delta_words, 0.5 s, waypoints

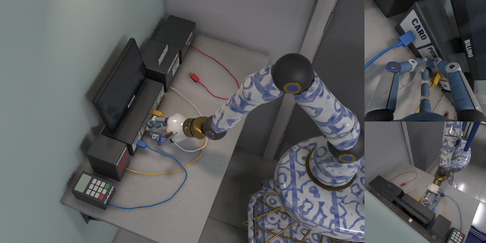R -100 1244 722, -77 55 32, 8 -41 91, 15, tips 0 -18 146, 10 5 144, -16 9 146. Camera 1300, 0 86 51, 100 0 0

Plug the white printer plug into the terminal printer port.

R left 3 away 1 tipaway 0 close 15t500517492i484491490m521486487
